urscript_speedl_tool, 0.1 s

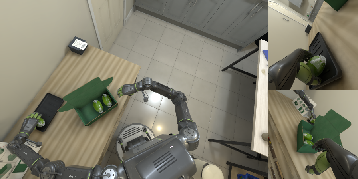R 9 900 253, -21 98 -3, -97 -21 -15, 66, tips 15 6 124, 21 87 125, 4 88 126, -12 88 122, -28 90 109. L -632 1001 71, -32 89 32, -31 22 -92, 73, tips 15 -3 124, 21 -91 126, 4 -91 125, -12 -91 121, -28 -91 108. Base. Camera 1885, 8 94 32, 100 -9 0

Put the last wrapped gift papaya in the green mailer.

speedl(in_tool([0.000, 0.000, 0.000, 0.00, 0.00, 0.00]), a=5) # right
rq_move(79) # right
set_thumb([0.000, 0.000, 0.000]) # right
set_index([0.000, 0.000, 0.000]) # right
set_middle([0.000, 0.000, 0.000]) # right
set_ring([0.000, 0.000, 0.000]) # right
set_little([0.000, 0.000, 0.000]) # right
speedl(in_tool([0.000, 0.000, 0.000, 0.00, 0.00, 0.00]), a=5) # left
rq_move(61) # left
set_thumb([0.000, 0.000, 0.000]) # left
set_index([0.000, 0.000, 0.000]) # left
set_middle([0.000, 0.000, 0.000]) # left
set_ring([0.000, 0.000, 0.000]) # left
set_little([0.000, 0.000, 0.000]) # left
set_base([0.000, 0.000, 0.00])
